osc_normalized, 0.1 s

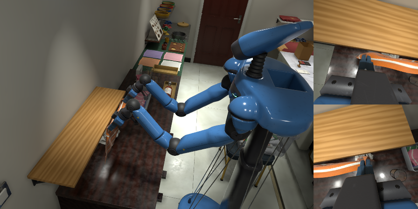R 736 -182 330, 58 1 -81, 0 -100 -1, 5. L 733 113 331, 58 0 -81, 1 -100 0, 2. Base. Camera 345 1110 1247, 11 -81 -57, -98 -18 7

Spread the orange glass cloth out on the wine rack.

[-0.002, -0.002, -0.049, 0.000, 0.015, 0.000, 0.94, -0.005, 0.000, -0.051, -0.001, 0.014, -0.005, 0.94, 0.000, 0.000, 0.000]
